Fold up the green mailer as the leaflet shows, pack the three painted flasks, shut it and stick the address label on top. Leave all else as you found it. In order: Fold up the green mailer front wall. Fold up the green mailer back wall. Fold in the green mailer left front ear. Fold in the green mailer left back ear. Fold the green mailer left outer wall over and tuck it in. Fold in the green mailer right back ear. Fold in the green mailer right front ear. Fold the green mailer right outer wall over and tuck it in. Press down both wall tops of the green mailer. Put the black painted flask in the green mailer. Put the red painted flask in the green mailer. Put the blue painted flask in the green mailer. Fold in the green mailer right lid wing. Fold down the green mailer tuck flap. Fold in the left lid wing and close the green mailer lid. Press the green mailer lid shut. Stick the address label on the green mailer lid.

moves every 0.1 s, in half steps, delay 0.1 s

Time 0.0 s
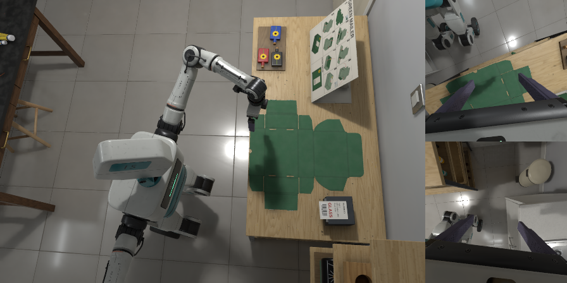C571 R448851199500600500470500405128e375803197 L507860393500600500530500595128e447802437

hold
R500494500 L500494500
R500482500e500482500 L500482500e500482500
R500466500e500464500 L500466500e500464500
R500454500e500456500 L500454500e500456500
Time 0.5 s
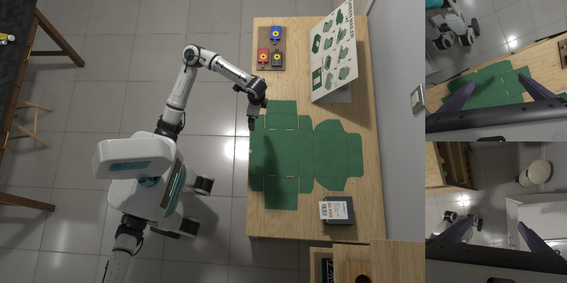C571 R448848199500600500470500405128e375801197 L507857393500600500530500595128e447800437

R500450500e501454502 L500450500e500454497
R500454500e501456502 L500454500e499456498
R500460500e500460500 L500460500e500460500
R500470500e499464498 L500470500e501464502
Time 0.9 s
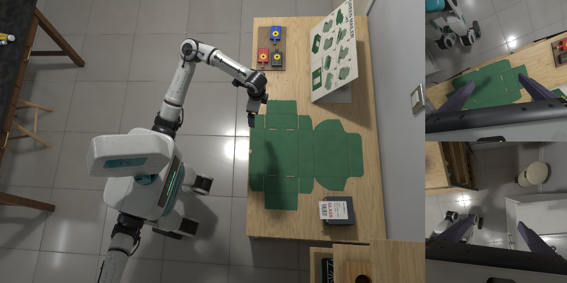C571 R448837199500600500470500405128e376791197 L507846393500600500531500595128e447790437

R500484500e497478497 L500484500e501476504
hold
hold
hold
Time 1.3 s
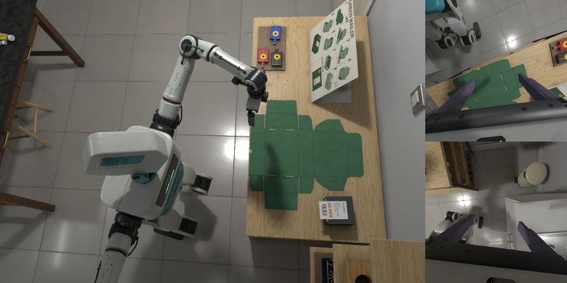C571 R448834199500600500470500405128e375786196 L507843393500600500530500595128e447785437

hold
hold
B500500503
B500500509
B499500516
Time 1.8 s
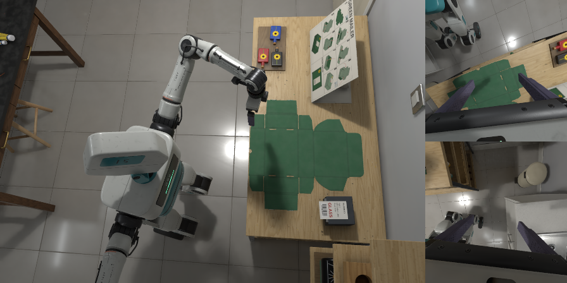C571 R449834200500600500470500404128e376786196 L507843393500600500530500595128e447785437

B499500524
R501500502 L498500501 B499500531
B499500538
B499500544
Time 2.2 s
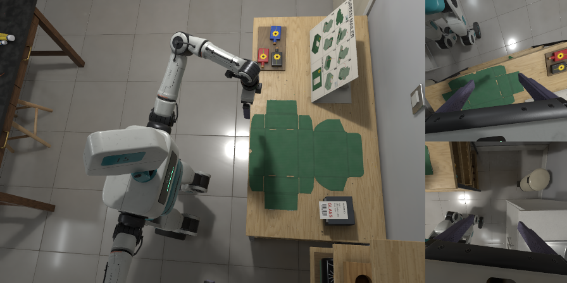C571 R460834207500600500480500402128e388786197 L499843405500600500520500598128e435785443

L500500503 B499500550
B498500556
R501500502 B498500562
B498500566
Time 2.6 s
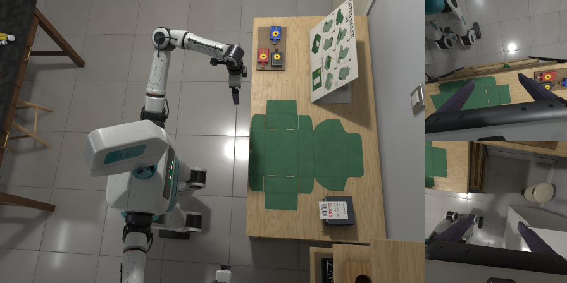C571 R476834220500600500494500400128e404786198 L485843422500600500506500600128e419786449

B498500570
B498500573
B498500576
B497499579
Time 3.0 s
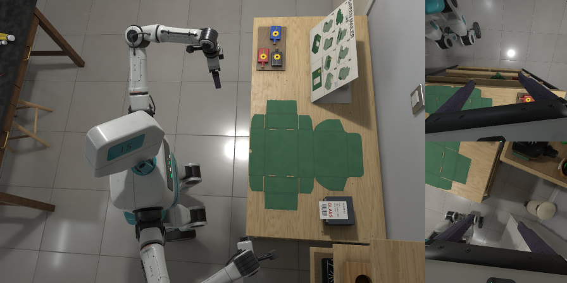C571 R496834243500600500516500401128e430786206 L461843442500600500484500599128e391786454

L497500500 B497499581
B498500582
B498500582
R501500502 L501500502 B497500581
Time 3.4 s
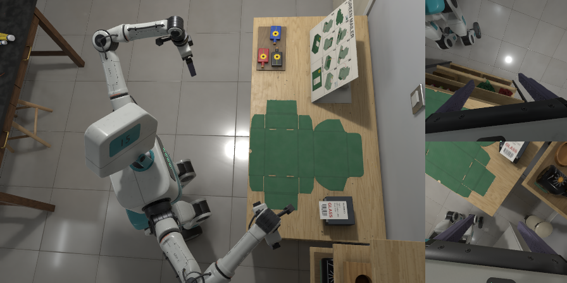C571 R512834274500600500541500409128e457786221 L428843457500600500460500592128e358786452

B497500580
B498500578
B498500576
B498500573
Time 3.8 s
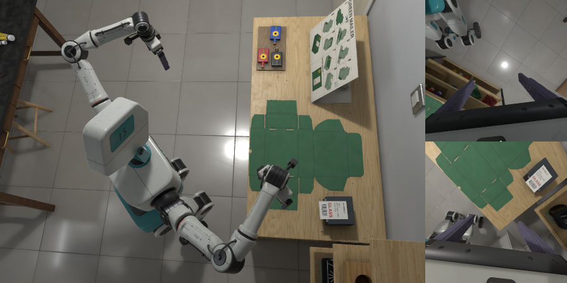C571 R520834307500600500562500421128e479786243 L393843464500600500439500579128e326786441

B498500570
B498500565
B498500560
B498500555
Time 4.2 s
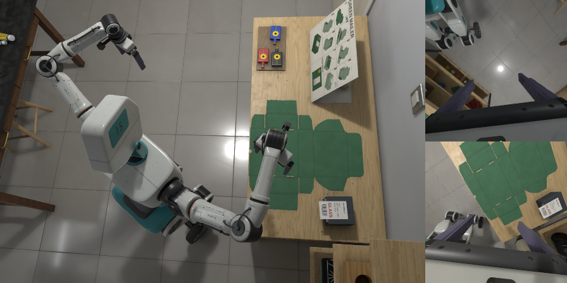C571 R520834336500600500577500436128e494786265 L363843464500600500423500564128e301786426

L502500499 B498500549
L503500500 B499499543
R500500497 B499499537
B499500530
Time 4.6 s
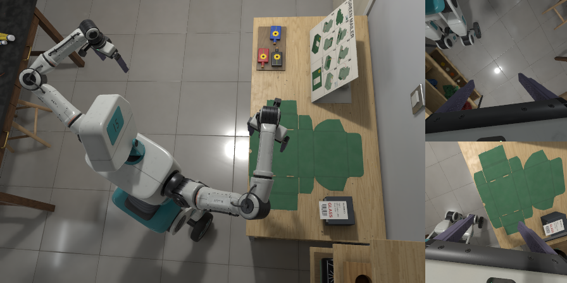C571 R516834356500600500585500448128e501786283 L342843459500600500415500552128e286786413

B499501523
B500500515
R502500499 L503500500 B500500508
B503500500
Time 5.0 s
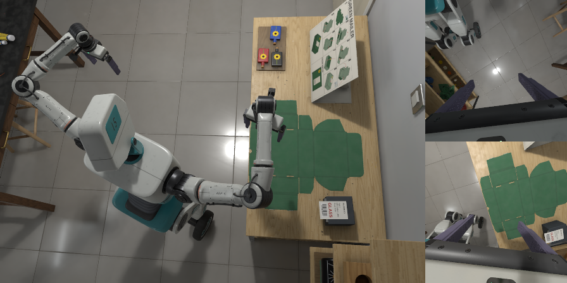C571 R514834364500600500589500454128e504786292 L334843456500600500412500547128e280785405

B511500493
B522500486
B534499480
L503502503 B544499474
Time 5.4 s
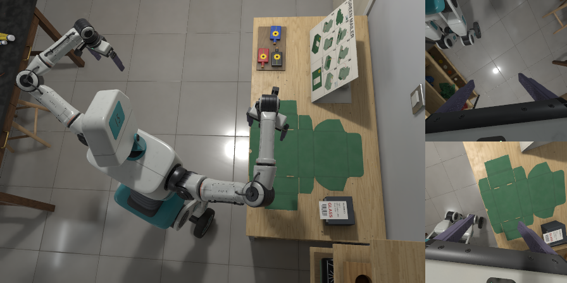C571 R519834367500600500587500450128e507786295 L343843465500600500413500550128e287785416

R503502500 B552499469
B558498464
B562497462
B564498461
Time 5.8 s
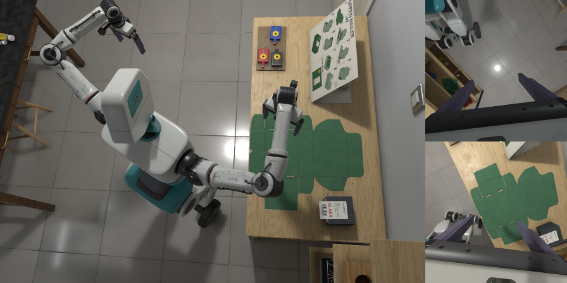C571 R536834373500600500581500441128e516786303 L372843490500600500419500559128e311785447

B563498462
B560498463
B555498466
B548498470
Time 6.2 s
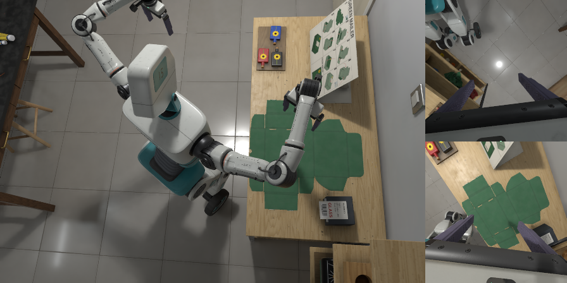C571 R555834378500600500574500432128e527786311 L405843513500600500427500568128e339785478

B539499476
B529500482
R497498500 B519500489
B507500495
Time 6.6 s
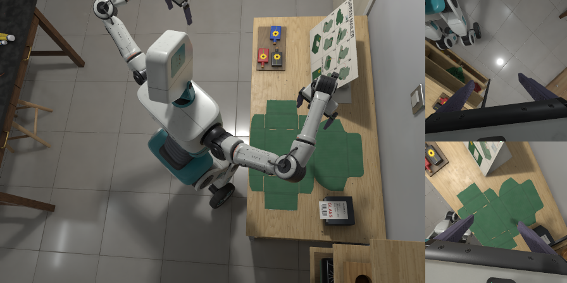C571 R564835380500600500570500428128e532786314 L422843523500600500430500572128e353785490

B500500494
L496498498 B497500485
B497500474
R502502499 L503500500 B497500464
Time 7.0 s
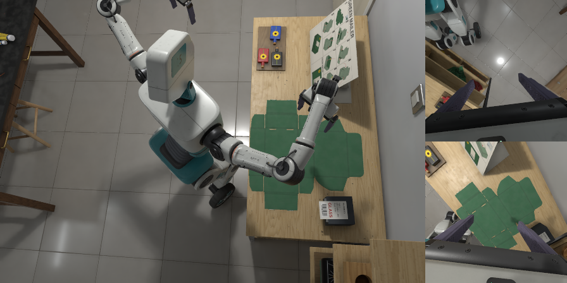C571 R564834375500600500567500426128e531786312 L427843523500600500433500574128e357785493

B496500454
R500500497 L502500499 B495500446
L502500499 B494500439
B493501432
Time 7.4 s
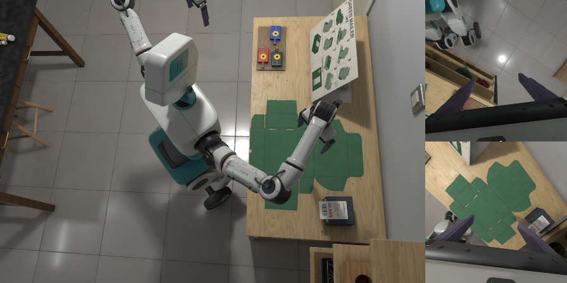C571 R560834352500600500555500417128e519786296 L446843520500600500445500583128e372785500

B493501427
R499500498 L500500500 B493501425
B492500423
B492500423
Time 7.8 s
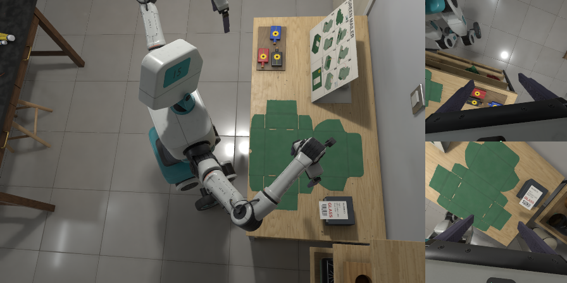C571 R547834320500600500535500406128e495786275 L474843509500600500465500594128e396785506

B492501424
B492501427
B493500432
B494500438
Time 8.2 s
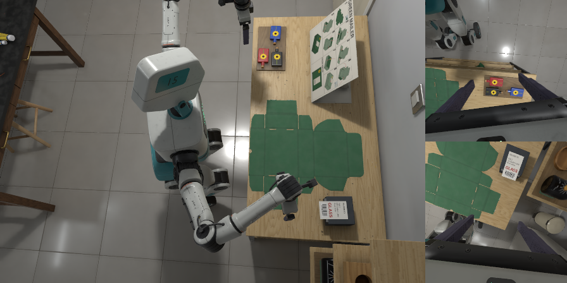C571 R523834289500600500510500401128e458787257 L501843489500600500490500600128e429785506

B495500444
B495501452
R500498503 L498500501 B496501461
B497500471
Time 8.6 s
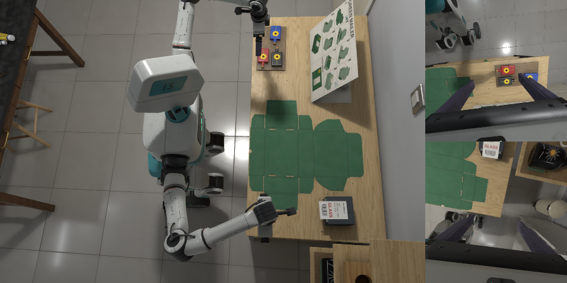C571 R506834273500600500495500400128e436786252 L515843475500600500505500600128e446785503

R501500502 B498499482
R504502502 L500500503 B499500493
hold
hold
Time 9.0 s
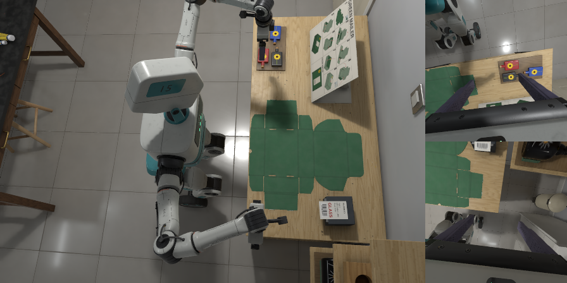C571 R502835270500600500492500400128e432786251 L517843472500600500509500600128e449785502

hold
hold
hold
hold
hold
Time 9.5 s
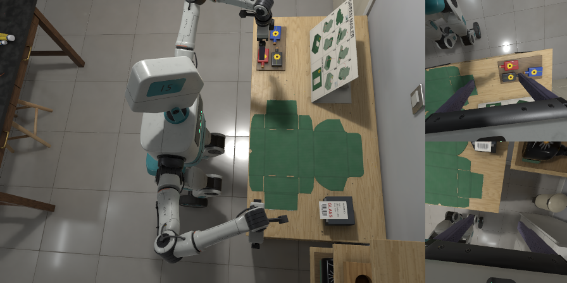C571 R503834271500600500492500400128e432786252 L517843472500600500509500600128e449785502

L501500502
L505502506500498497500
L508506512500496494500
L512508516501496492500e487502506
L516508521501496489500e483500505
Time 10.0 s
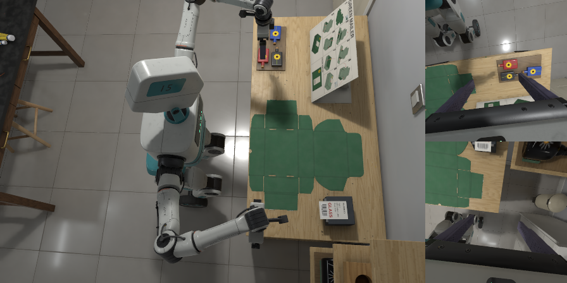C571 R503834271500600500492500400128e432786252 L519844474503600500507500600128e448786503

L520510525501494489500e483504507
L522512531501492486500e482510510
L525514534501492483500e478510511
L526516536500494482500e475512511
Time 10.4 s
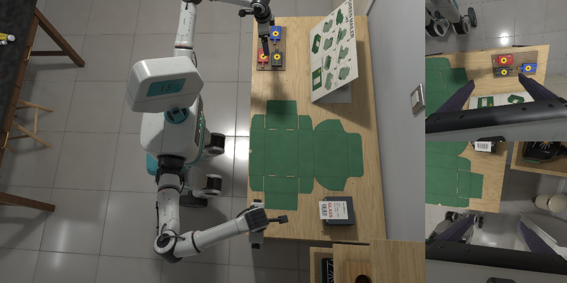C571 R503834271500600500492500400128e432786252 L523847480513599501502499600128e445787504

L529518539501494480500e474516512
L530520540503494479500e475520514
L533520540501494477500e473522515
L534520539500494476500e473524515
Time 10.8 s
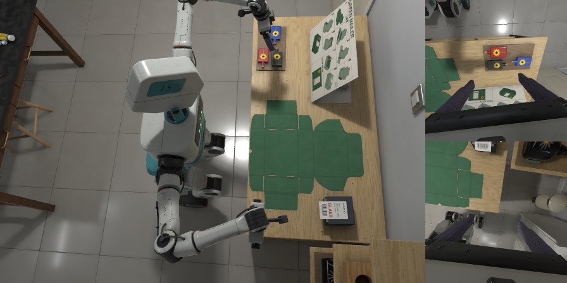C571 R503834271500600500492500400128e432786252 L531851490530595503496498600128e438792508

L534524536500496476500e473528515
L538524531500500473500e475530514
L538524522500502473500
L539524514499504472500
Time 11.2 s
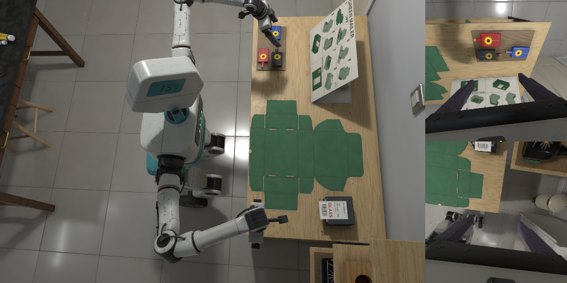C571 R503835271500600500492500400128e432786252 L538856496546589503495499600128e434797510

L541524504499506472500e482536513
L542522493499508472500e492542512
L543520479498512470500e494542511
L543516465496516469500e497540508
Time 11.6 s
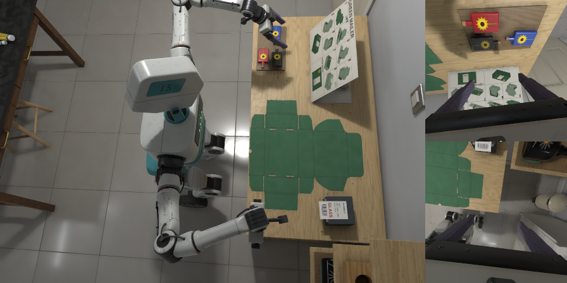C571 R503834271500600500492500400128e432786252 L547861496564577499501501600128e430805513

L545510448498520467500e504544507
L556492430505528461500e514546507
L568462419519536452500e525540504
L568440417529540445500e534538502
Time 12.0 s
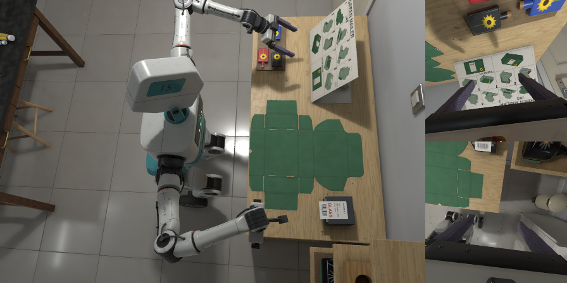C571 R503834271500600500492500400128e432786252 L559861483582556486520495598128e431815515

L560428413535542443500
L554426418544542441500
L547434427554542437500
L540444425558542436500
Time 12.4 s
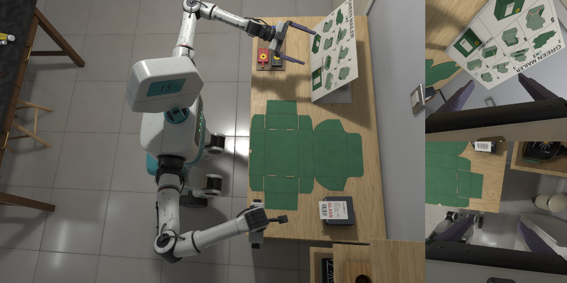C571 R503834271500600500492500400128e432786252 L573844463592519467538446575128e442826515

L528456414562542437500
L513466403565542438500
L498480395565544440500
L486500393563544445500
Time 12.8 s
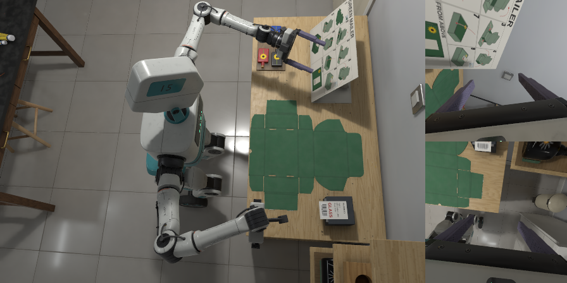C571 R503834271500600500492500400128e432786252 L577837445584501445523409533128e450831513

L479518394564544446500
L474534403564544446500
L472548416564544449500e547500478
L473562433566542450500e548488476
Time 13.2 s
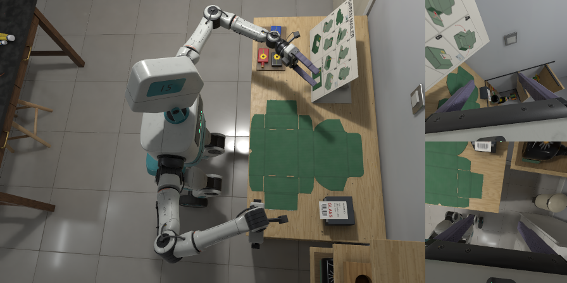C571 R503834271500600500492500400128e432786252 L572842422561505421485403482128e462833508

L476568449564542452500e546482476
L478572466562542456500e544482475
L481574482559540461500e540478476
L486572496555538465500e531478478
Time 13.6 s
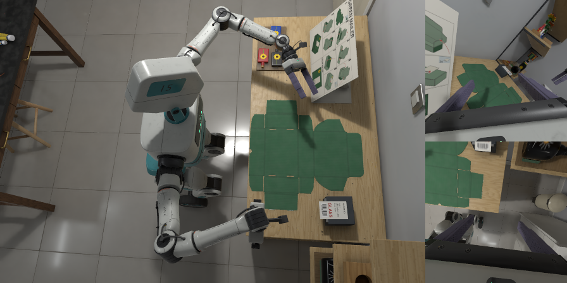C571 R503834271500600500492500400128e432786252 L566859411537533413439438451128e474828502

L488564508552534471500e528478481
L490556516547532475500e525478483
L496548522541528480500e521478482
L498540525536524484500e518480484
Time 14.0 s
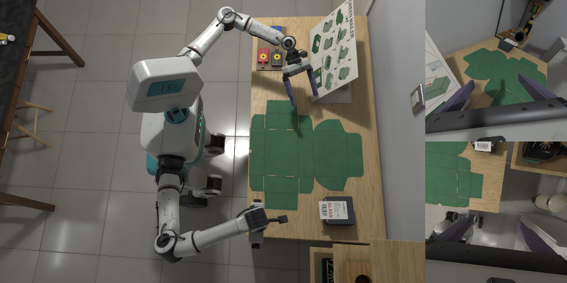C571 R503834271500600500492500400128e432786252 L564872415525557421417471452128e479824498

L498532525531520486500e515484487
L499524523523516490500e512488489
L500518518517512493500e511488491
L501510513510508496500
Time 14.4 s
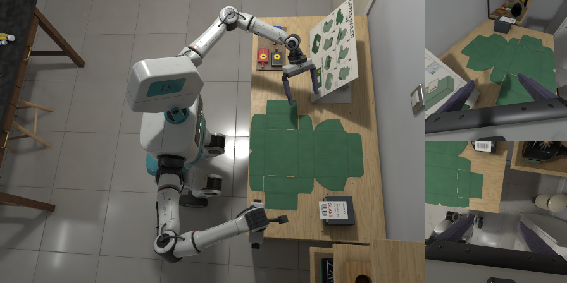C571 R503835271500600500492500400128e432786252 L564878419521568430410485459128e481822496

L500504506506502500500
L498502501503500500500
hold
hold
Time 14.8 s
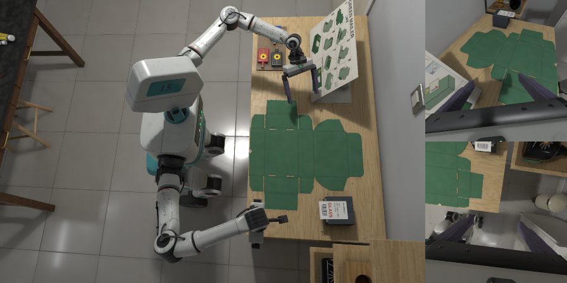C571 R503834271500600500492500400128e432786252 L564879420520571432409488461128e482820495

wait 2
R499500496502504499500
R498502489503510497500
R498504480506518498500
R498506473509526495500e478510493
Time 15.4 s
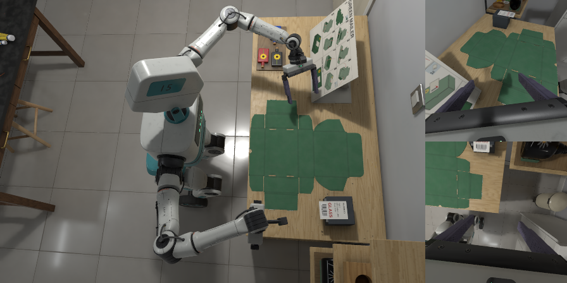C571 R502835269501600502486502401128e431788250 L564879420520571432409488461128e482820495

R497508466510532494500e470514489
R495510461515538492500e468522485
R496516459517542493500e466530482
R496524456520546493500e466538482
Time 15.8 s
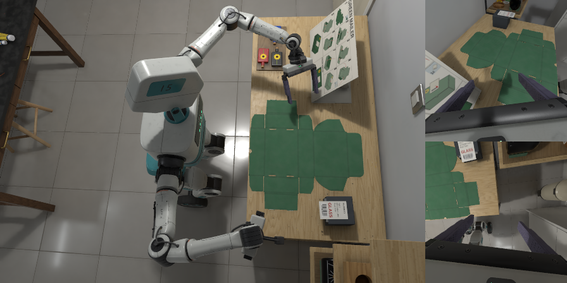C571 R502837261508599511461513409128e424793247 L564878420520571432409488461128e482820495

R499530456523550493500e466544482
R501536459527554495500e469550482
R507544465530554498500e474556483
R512552474534554499500e483562483
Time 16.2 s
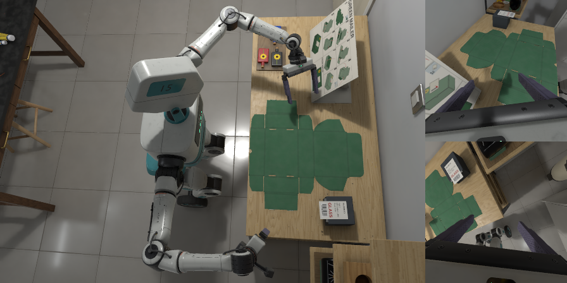C571 R502844252519595525431531435128e417804243 L564879420520571432409488461128e482820495

R518558481537554502500e488566486
R529562493539550505500e501572489
R538566507541546507500e512572489
R547566520539544511500e520570496
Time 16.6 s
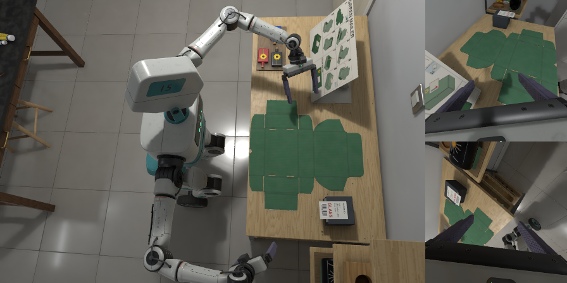C571 R507857249530585542412542479128e417820240 L564878420520571432409488461128e482820495

R556562533539540514500e533566498
R562560547539534517500e544558501
R570552558534530518500e551550506
R573544569530526519500e556542509
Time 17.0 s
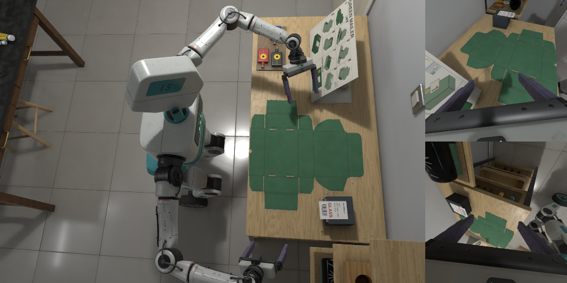C571 R518870256535575556407534513128e423831241 L564878420520571432409488461128e482820495

R573536574528522520500e562530513
R571528578523520520500e563520514
R569520578517516520500e561516518
R563514575514514519500e562506520
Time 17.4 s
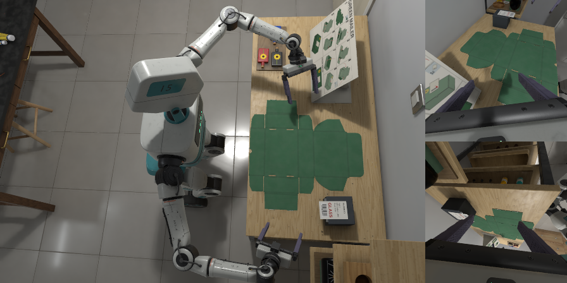C571 R534878273534568565407513535128e437838243 L564879420520571432409488461128e482820495

R558508572510512518500e560496520
R552502566506512516500e554490519
R546500558503510513500e548488519
R538498549502508511500e543488518
